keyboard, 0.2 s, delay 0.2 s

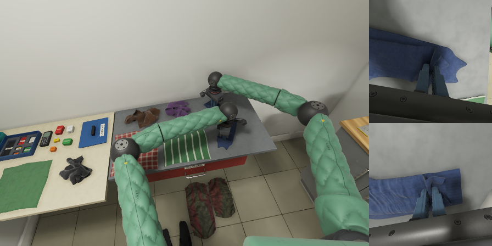R 126 867 888, -1 100 1, -60 -1 80, 9. L 161 867 631, 0 100 0, -32 0 -95, 8. Base. Camera 1645, -6 75 65, 100 7 0

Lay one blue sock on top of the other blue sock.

R> a2 w2 z16 L> a1 s2 z17
